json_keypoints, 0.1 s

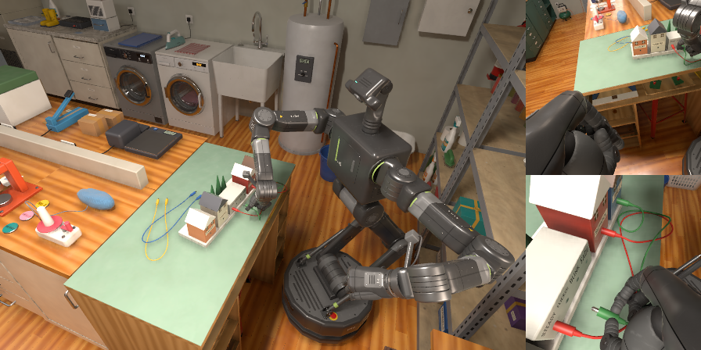R 452 -86 914, 51 -17 -84, -71 -63 -31, 0, tips 18 35 106, 19 56 108, 6 45 62, -10 43 55, -22 42 50. L 331 469 1132, -21 -35 -91, -86 50 0, 0, tips 21 -44 80, 18 -47 124, 6 -44 74, -10 -41 67, -22 -39 60. Base. Camera 736 817 1865, -28 -73 -63, -94 34 2
{"right": {"points": [390.1, -66.0, 1015.1, 458.8, -79.5, 917.1, 444.5, -92.1, 910.9], "thumb": [18.2, 35.5, 106.2], "index": [18.5, 55.8, 108.1], "middle": [6.3, 45.1, 61.5], "ring": [-10.3, 43.3, 55.2], "little": [-22.1, 42.5, 50.3]}, "left": {"points": [355.9, 511.0, 1241.6, 322.4, 474.2, 1131.9, 339.7, 464.1, 1131.9], "thumb": [20.7, -44.1, 80.4], "index": [17.8, -47.0, 124.3], "middle": [5.9, -43.6, 74.2], "ring": [-10.0, -40.6, 66.6], "little": [-22.1, -38.9, 60.2]}, "base": [0.0, 0.0, 0.000]}

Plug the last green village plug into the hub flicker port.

{"right": {"points": [391.1, -67.5, 1002.2, 459.6, -81.2, 904.1, 445.3, -93.7, 897.9], "thumb": [19.2, 44.9, 101.1], "index": [20.5, 45.8, 101.2], "middle": [6.3, 45.1, 61.8], "ring": [-10.6, 42.9, 55.5], "little": [-21.7, 42.5, 50.2]}, "left": {"points": [355.9, 511.5, 1241.4, 322.5, 474.5, 1131.8, 339.8, 464.5, 1131.7], "thumb": [21.6, -43.8, 80.3], "index": [17.7, -47.7, 124.8], "middle": [5.8, -43.8, 74.2], "ring": [-9.8, -40.4, 67.3], "little": [-22.1, -38.9, 60.1]}}
